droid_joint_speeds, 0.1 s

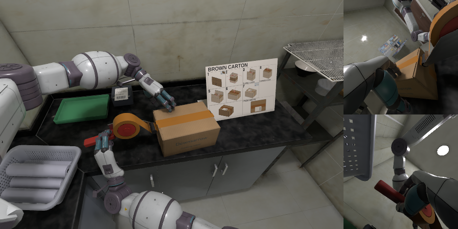R joints 44 -5 -93 75 -108 -68 114, 461 437 120, 87 50 0, -6 10 99, 16, tips 20 40 153, 32 76 154, 6 77 154. L joints 87 51 -88 68 145 -76 -115, 714 285 134, 7 -40 -91, 36 86 -36, 90, tips 21 -2 153, 30 -113 155, 5 -113 154. Torso joints 525. Base. Head 20 46. Camera 155 28 702, 65 24 -72, 35 -94 0

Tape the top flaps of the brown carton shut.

[0.00, 0.02, 0.00, 0.02, 0.00, 0.00, 0.00, 0.99, 0.013, 0.000, 0.000, 0.000, 0.000, 0.000, 0.000, 0.000, 0.000, 0.00, 0.00, 0.00, 0.00, 0.00, 0.00, 0.00, 0.37, 0.000, 0.000, 0.000, 0.000, 0.000, 0.000, 0.000, 0.000, 0.000, 0.000, 0.000, 0.000, 0.00, 0.00, 0.00]
